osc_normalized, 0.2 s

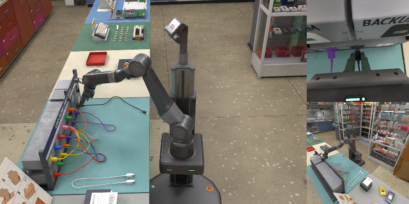R -152 -639 65, 4 -48 -88, -100 -9 0, 15. Base. Camera 1596 -13 1228, -83 -8 -54, -8 100 -3

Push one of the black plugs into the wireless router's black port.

[0.002, -0.042, 0.000, 0.000, 0.000, 0.000, 1.00, 0.000, 0.000, 0.000]
